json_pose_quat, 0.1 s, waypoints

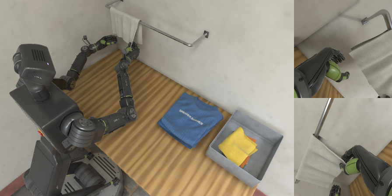R 676 121 1145, 54 84 9, 84 -52 -12, 0, tips 15 42 122, 20 58 124, 3 58 125, -13 54 122, -28 55 110. L 705 330 1065, 53 -83 15, -84 -54 0, 44, tips 15 -17 124, 21 -76 125, 4 -76 125, -12 -78 121, -28 -79 109. Base. Camera -101 -703 1924, 48 43 -76, 66 -75 0
{"right": {"position": [0.676, 0.121, 1.145], "rotation": [0.392, -0.609, -0.289, -0.625], "gripper": 0.000, "thumb": [0.015, 0.042, 0.122], "index": [0.020, 0.058, 0.124], "middle": [0.003, 0.058, 0.125], "ring": [-0.013, 0.054, 0.122], "little": [-0.028, 0.055, 0.110]}, "left": {"position": [0.705, 0.330, 1.065], "rotation": [0.364, 0.573, -0.312, 0.665], "gripper": 0.044, "thumb": [0.015, -0.017, 0.124], "index": [0.021, -0.076, 0.125], "middle": [0.004, -0.076, 0.125], "ring": [-0.012, -0.078, 0.121], "little": [-0.028, -0.079, 0.109]}, "base": [0.000, 0.000, 0.000]}

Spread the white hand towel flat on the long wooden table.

{"right": {"position": [0.676, 0.122, 1.145], "rotation": [0.389, -0.608, -0.289, -0.629], "thumb": [0.017, 0.054, 0.117], "index": [0.021, 0.050, 0.122], "middle": [0.004, 0.053, 0.123], "little": [-0.027, 0.056, 0.110]}, "left": {"position": [0.712, 0.331, 1.073], "rotation": [0.362, 0.574, -0.309, 0.667], "index": [0.021, -0.077, 0.125], "ring": [-0.013, -0.077, 0.121]}, "base": [0.000, 0.001, 0.000]}
